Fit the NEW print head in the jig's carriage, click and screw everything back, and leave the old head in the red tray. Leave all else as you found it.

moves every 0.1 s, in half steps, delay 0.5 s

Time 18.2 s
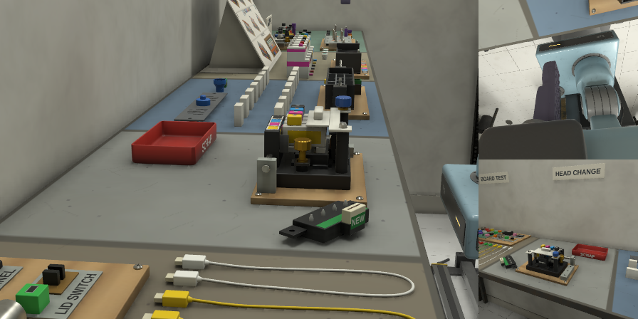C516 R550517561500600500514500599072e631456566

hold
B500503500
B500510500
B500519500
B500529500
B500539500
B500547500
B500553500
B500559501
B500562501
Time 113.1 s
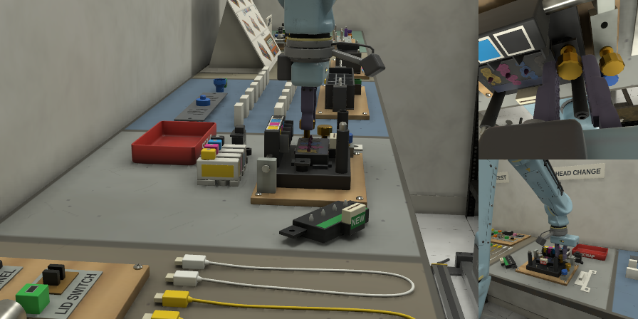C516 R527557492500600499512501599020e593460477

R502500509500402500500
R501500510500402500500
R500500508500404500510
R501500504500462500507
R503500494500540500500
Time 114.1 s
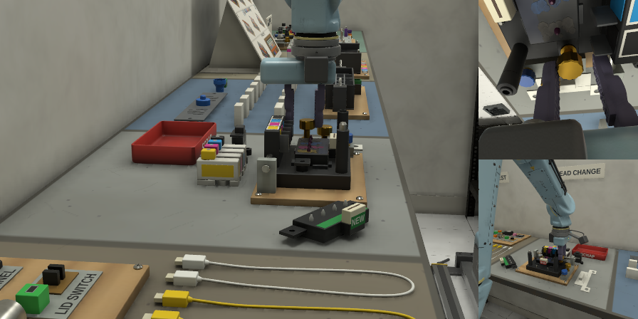C516 R530557495500600500401500513028e595459481

R489500494500600500500
R490500495500600500500
R490500498500602500500
R490500501500602500500
R490500504499594499485
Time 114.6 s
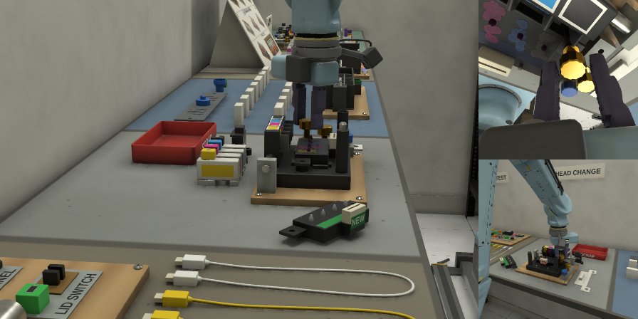C516 R529557492500600499450500587027e595459479

R498500504499524499500
R506500503500444500500
R510500499500406500500
R510500502500396500500
R508500503500396500500
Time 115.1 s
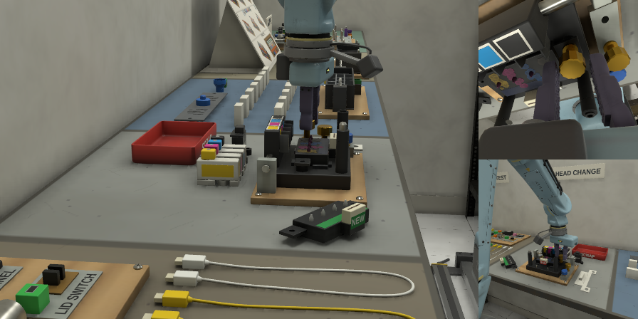C516 R526557491499600500541500591027e593460477

R507500505500400500500
R508500506501402501500
R507500507501402501500
R505500509500402500500
R502500509500402500500
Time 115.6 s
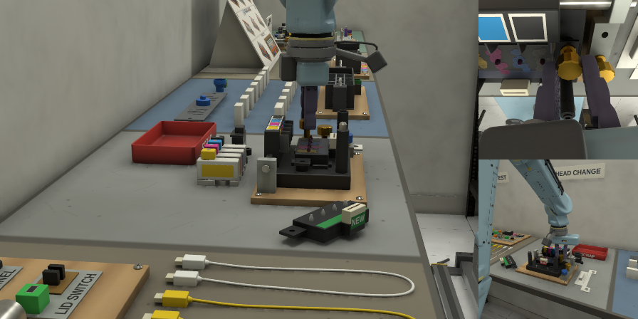C516 R528557492500600499484501599020e593460478

R501500510500402500500
R500500508500422500510
R501500501500492500507
R503500492500562500500
R502500487500594500500
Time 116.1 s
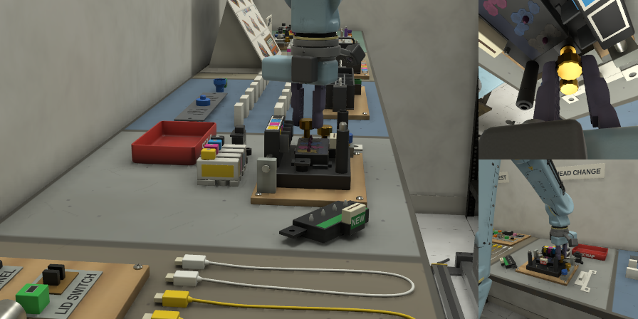C516 R530557494500600500411500545020e595459480

R499500490500598500500
R495500491500598500500
R492500491500600500500
R490500492500600500500
R489500494500600500500
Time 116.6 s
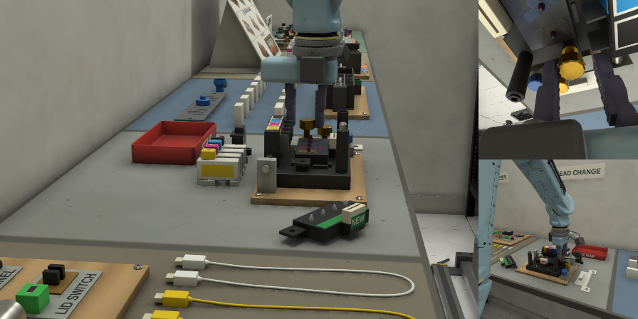C516 R530557494500600500407500536030e596459481

R489500497500602500500
R489500499500602500500
R490500504499602499500
R493500504499570499485
R501502501500492500500
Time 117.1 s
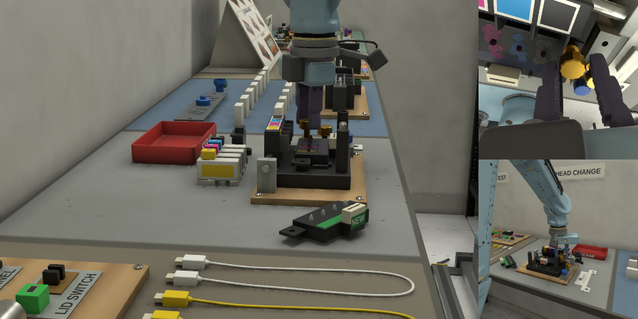C516 R528557492500600500473500596027e595459479

R508500500500426500500
R511500501500400500500
R510500502500396500500
R510500505500398500500
R508500506500400500500
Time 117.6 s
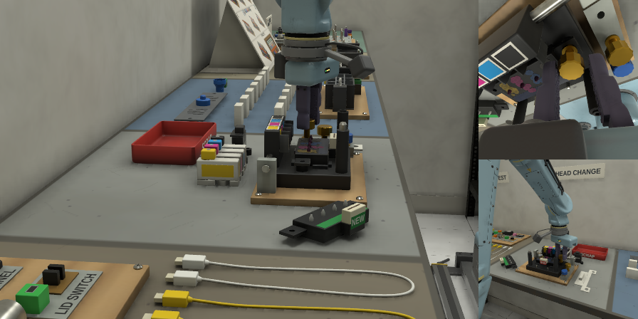C516 R526557492500600499547501588023e592460477

R507500507500400500500
R505500509501400501500
R504500510501402501500
R501500510501402501500
R501500510500404500500
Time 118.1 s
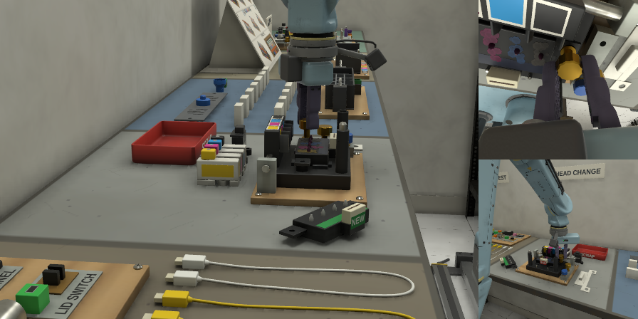C516 R528557492500600499459501591020e594459479

R500500508500428500500
R498500504501468501500
R500500503500492500500
hold
hold
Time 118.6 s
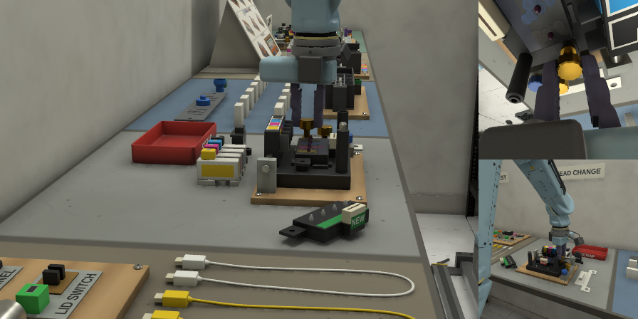C516 R530557494500600500402500522020e595459481

R500500500500508500510
R502500496500542500507
R503500492500578500500
R503500489500596500500
R499500490500598500500
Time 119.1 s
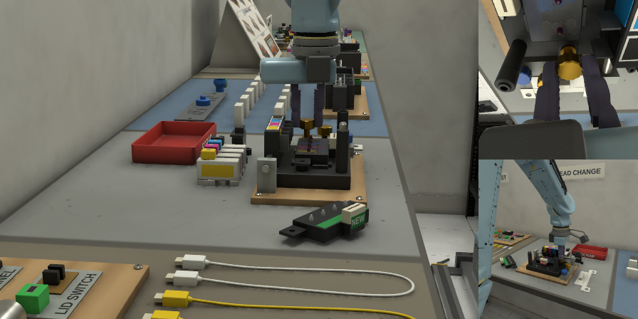C516 R530557495500600500400500498020e595459482

R495500491500598500500
R492500491500598500500
R490500492500598500500
R489500494501600499500e487504485
R489500497500602500500
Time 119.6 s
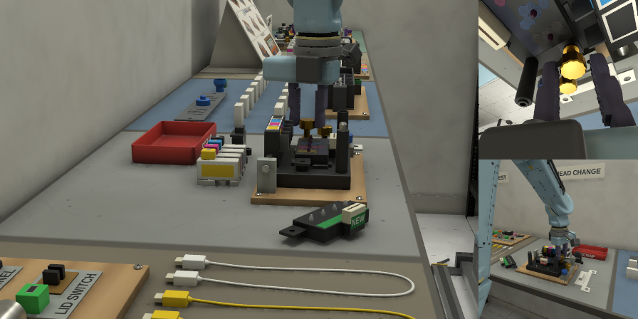C516 R530557493500600499415500553027e596459481

R489500499500602500500
R490500504500602500500
R493502504499570499485
R503500503500492500500
R507500502500426500500
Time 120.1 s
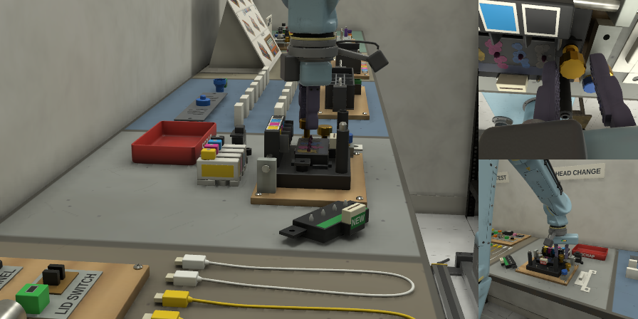C516 R528557491500600500492500600027e594459478

R511500501500400500500
R510500502500396500500
R510500505500398500500
R508500506500400500500
R507500507500402500500
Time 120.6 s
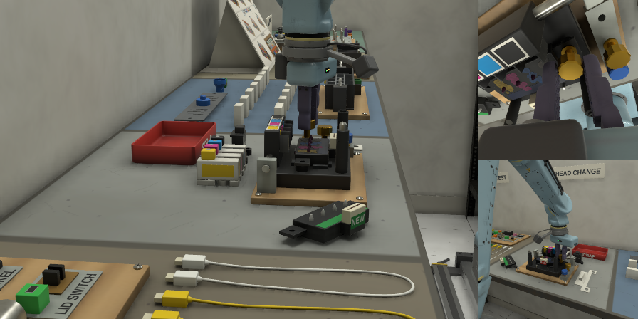C516 R527557492500600500534500594021e592460477

R505500509500402500500
R504500510500402500500
R501500510500400500500
R501500510500400500500
R500500506500446500510
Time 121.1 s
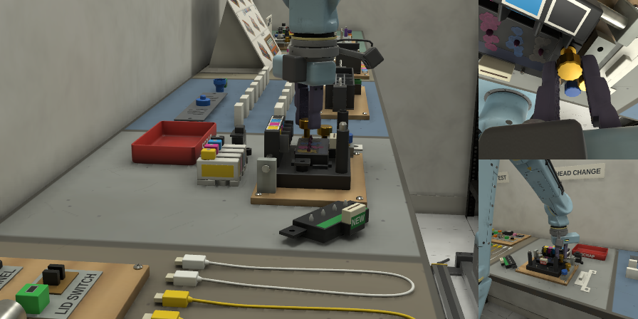C516 R529557493500600500443500582020e594459479

R503500497500526500507
R503500492500580500500
R501500489500598500500
R496500490500600500500
R493500490500600500500
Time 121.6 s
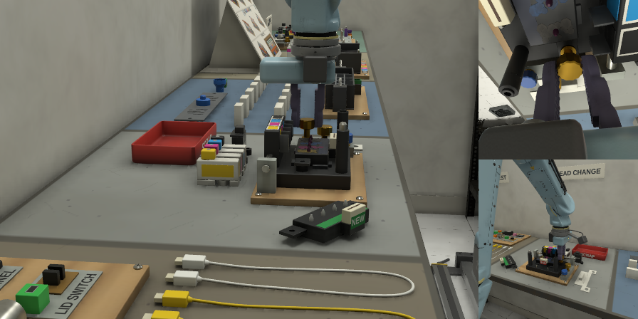C516 R530557495500600500400500507020e595459481

R492500491500598500500
R490500492500598500500
R489500497500600500500
R487500498500602500500
R490500501500602500500
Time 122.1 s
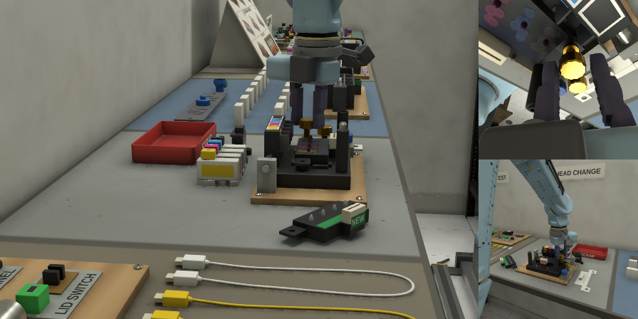C516 R530557493500600499432500573028e596459480

R490500504499600499485
R496500504499542499500
R504500502500460500500
R510500499500410500500
R511500501500398500500
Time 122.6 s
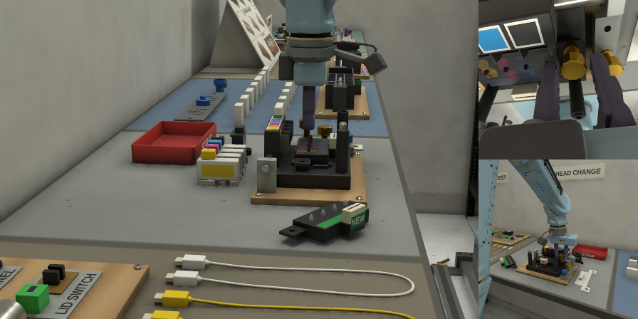C516 R527557491499600500519500598028e593460478

R511500503500396500500
R510500505500398500500
R508500506500400500500
R507500507500402500500
R505500509501402501500
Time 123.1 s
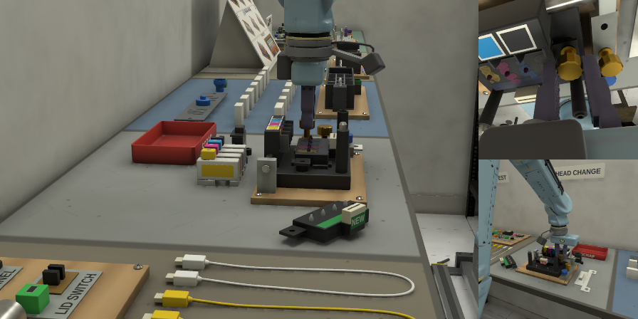C516 R527557492500600500508500600020e593460478

R504500510501402501500
R502500511500400500500
R501500510500412500510
R501500504501476501506
R503500494500554500500
